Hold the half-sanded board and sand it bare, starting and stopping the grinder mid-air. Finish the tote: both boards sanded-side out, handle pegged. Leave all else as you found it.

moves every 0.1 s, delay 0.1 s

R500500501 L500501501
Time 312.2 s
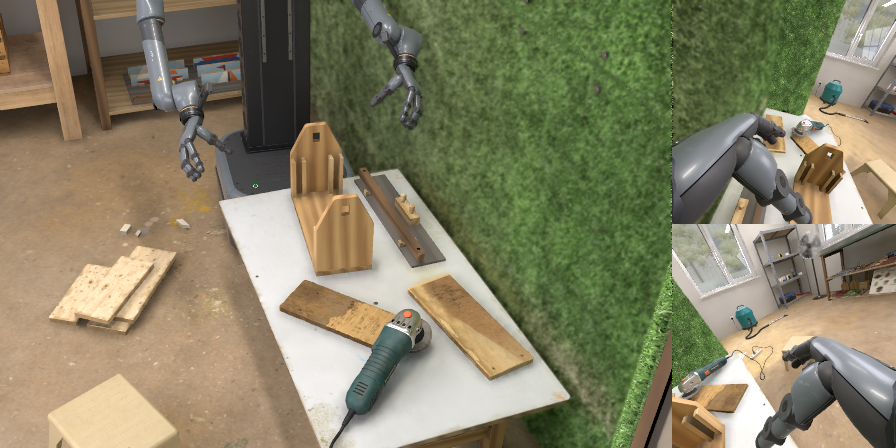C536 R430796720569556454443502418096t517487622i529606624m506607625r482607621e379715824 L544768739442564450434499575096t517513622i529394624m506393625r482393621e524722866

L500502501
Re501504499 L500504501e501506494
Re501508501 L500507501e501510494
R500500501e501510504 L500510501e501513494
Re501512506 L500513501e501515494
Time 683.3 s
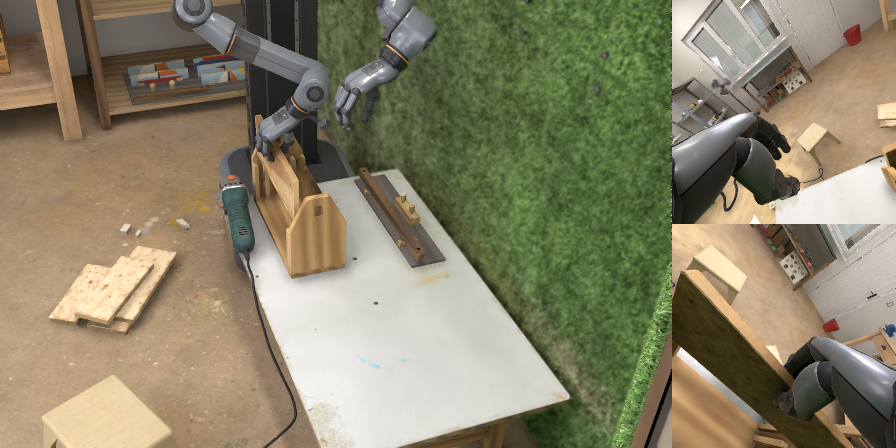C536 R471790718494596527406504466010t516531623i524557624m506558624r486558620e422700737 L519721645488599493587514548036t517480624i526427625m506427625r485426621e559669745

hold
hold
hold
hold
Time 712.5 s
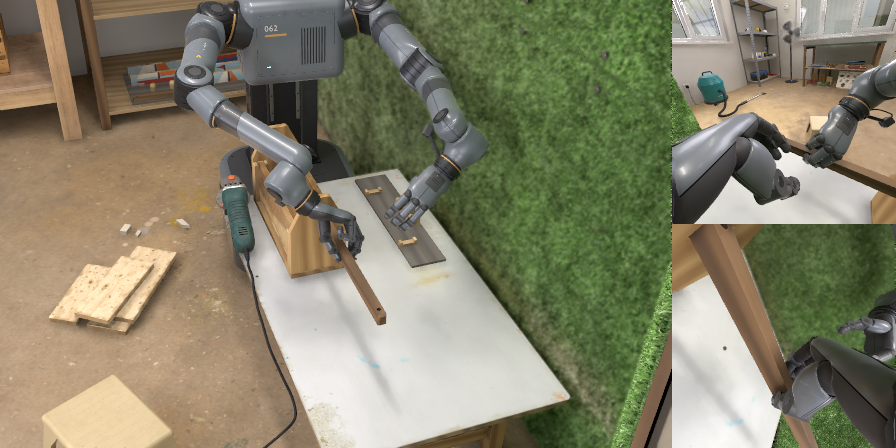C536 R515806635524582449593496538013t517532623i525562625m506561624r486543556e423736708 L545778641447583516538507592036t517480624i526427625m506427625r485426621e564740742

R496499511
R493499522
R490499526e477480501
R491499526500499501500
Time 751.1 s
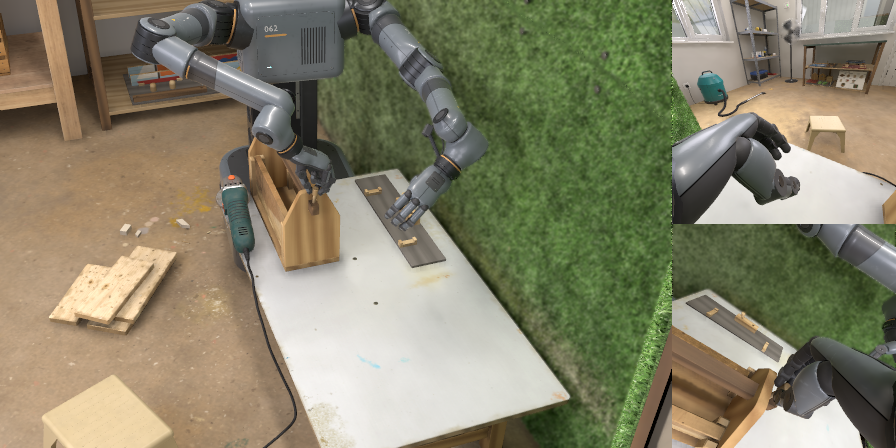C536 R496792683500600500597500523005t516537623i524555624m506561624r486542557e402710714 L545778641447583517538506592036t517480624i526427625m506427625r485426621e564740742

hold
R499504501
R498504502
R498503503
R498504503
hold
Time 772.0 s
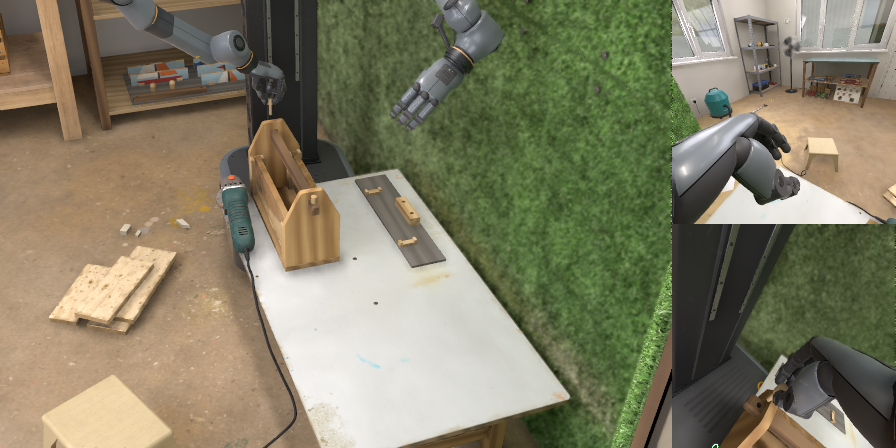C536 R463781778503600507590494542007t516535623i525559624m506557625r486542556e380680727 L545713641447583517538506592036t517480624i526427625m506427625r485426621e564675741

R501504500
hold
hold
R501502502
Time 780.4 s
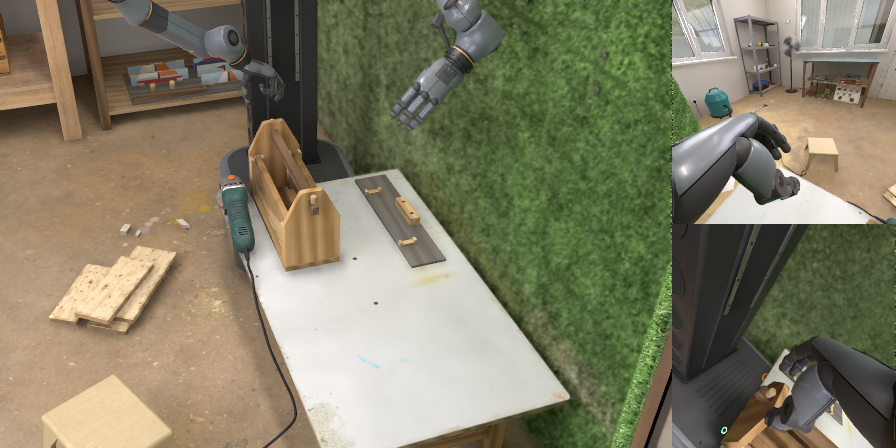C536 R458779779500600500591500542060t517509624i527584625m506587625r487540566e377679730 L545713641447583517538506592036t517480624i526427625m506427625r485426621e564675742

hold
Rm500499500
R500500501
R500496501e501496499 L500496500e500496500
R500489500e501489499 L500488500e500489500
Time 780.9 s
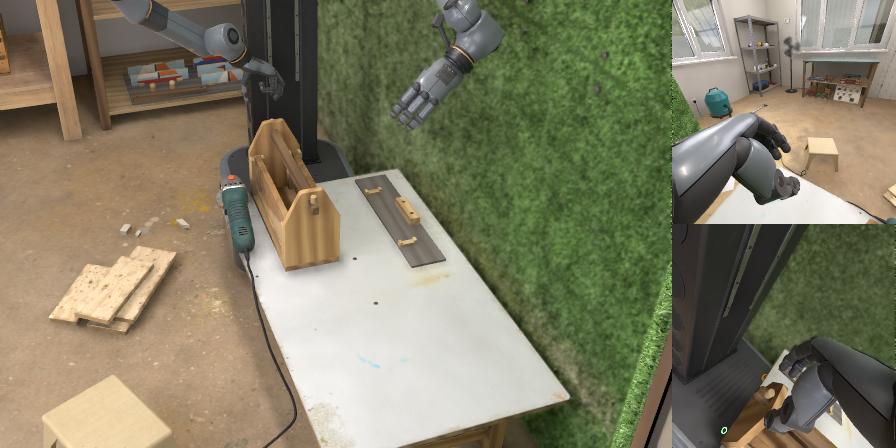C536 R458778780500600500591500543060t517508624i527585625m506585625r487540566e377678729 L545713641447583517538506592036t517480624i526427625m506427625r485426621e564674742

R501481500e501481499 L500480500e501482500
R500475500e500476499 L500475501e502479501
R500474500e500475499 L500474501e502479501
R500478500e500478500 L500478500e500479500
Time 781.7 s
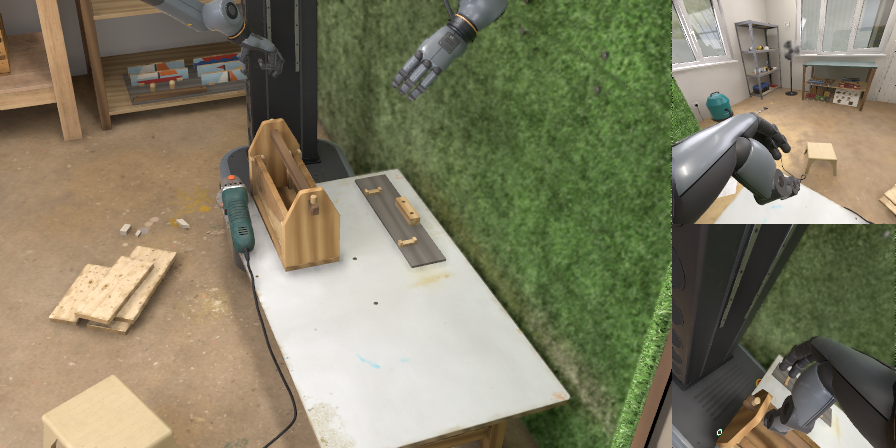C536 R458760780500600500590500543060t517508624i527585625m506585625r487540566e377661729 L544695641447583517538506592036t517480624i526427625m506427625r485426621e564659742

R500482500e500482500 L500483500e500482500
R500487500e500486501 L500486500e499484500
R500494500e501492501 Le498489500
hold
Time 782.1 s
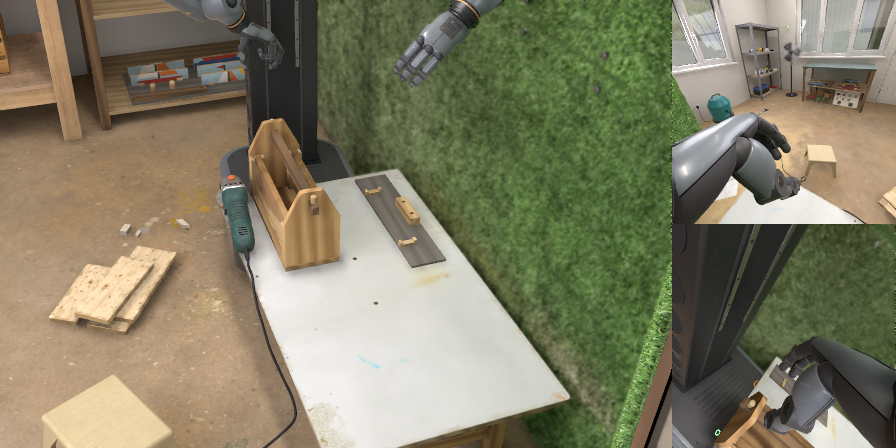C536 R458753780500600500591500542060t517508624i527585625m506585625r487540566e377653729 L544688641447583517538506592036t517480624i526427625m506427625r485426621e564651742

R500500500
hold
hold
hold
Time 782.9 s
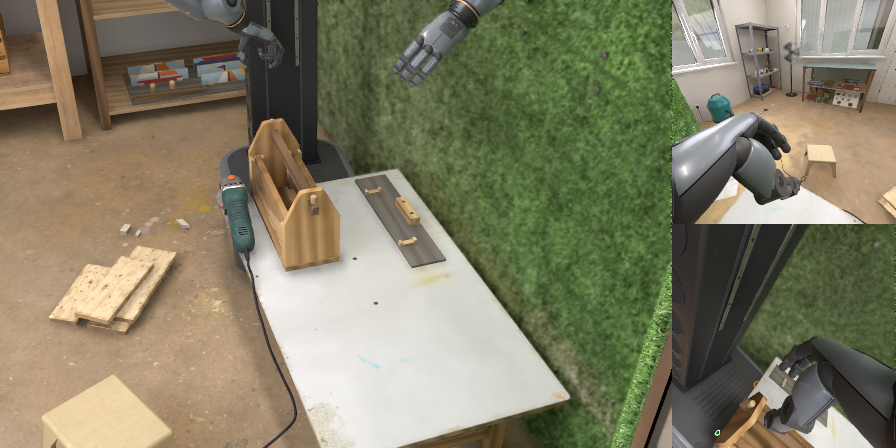C536 R458754780500600500591500543060t517508624i527585625m506585625r487540566e377653729 L544688641447583517538506592036t517480624i526427625m506427625r485426621e564650742

hold
hold
hold
hold
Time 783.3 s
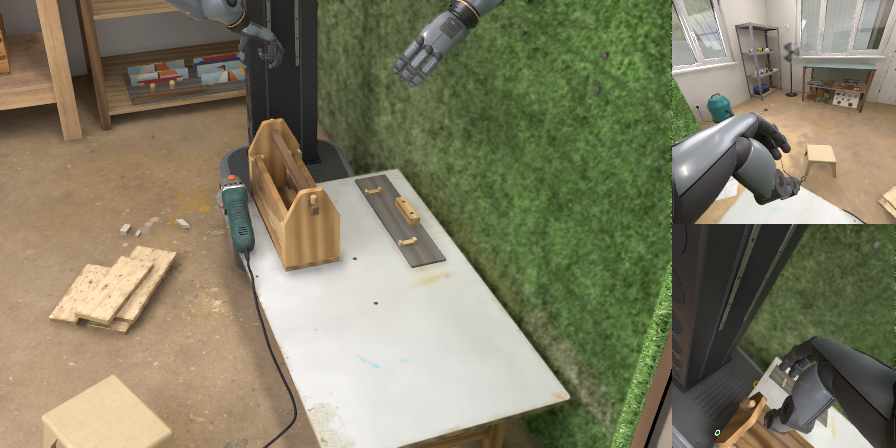C536 R458754780500600500591500543060t517508624i527585625m506585625r487540566e377653729 L544688641447583517538506592036t517480624i526427625m506427625r485426621e564650742

done
